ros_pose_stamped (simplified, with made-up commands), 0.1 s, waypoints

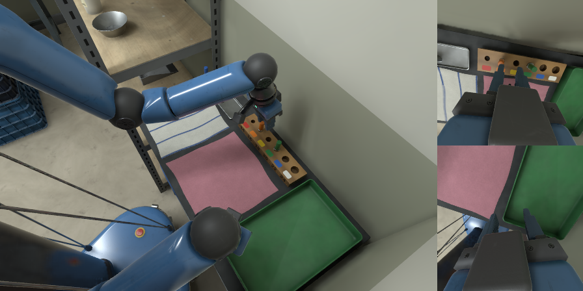R 413 -143 88, 22 17 -96, 63 -78 1, 56. L 636 110 102, 24 4 -97, 16 -99 0, 27. Base. Camera 340 -272 695, 19 51 -84, 93 -37 -1
right_pose: {position: {x: 0.4131, y: -0.1433, z: 0.0882}, orientation: {x: -0.934, y: -0.330, z: -0.132, w: 0.044}}
right_gripper: {position: 0.0560}
left_pose: {position: {x: 0.6359, y: 0.1105, z: 0.1021}, orientation: {x: -0.989, y: -0.080, z: -0.123, w: 0.009}}
left_gripper: {position: 0.0270}
base: {forward: 0.0000, left: 0.0000, turn_left: 0.000}

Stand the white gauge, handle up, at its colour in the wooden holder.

right_pose: {position: {x: 0.4131, y: -0.1432, z: 0.0882}, orientation: {x: -0.935, y: -0.327, z: -0.129, w: 0.045}}
left_pose: {position: {x: 0.6176, y: 0.1569, z: 0.1045}, orientation: {x: -0.990, y: -0.079, z: -0.117, w: 0.009}}
base: {forward: -0.0001, left: -0.0001, turn_left: 0.000}
